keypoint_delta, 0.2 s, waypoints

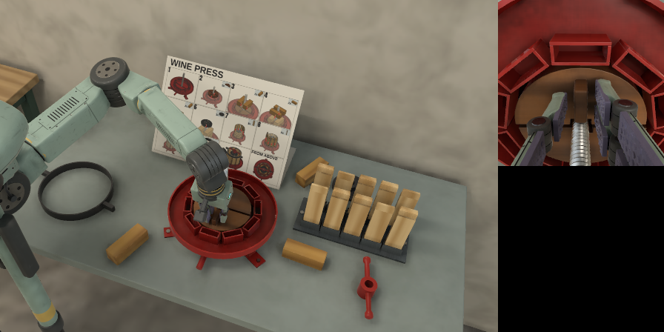R -28 956 749, 7 98 20, -95 0 33, 27. Base. Camera 1068, 4 72 69, 100 -6 0

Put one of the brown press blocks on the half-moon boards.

R485468494497499510494499501 B500500500
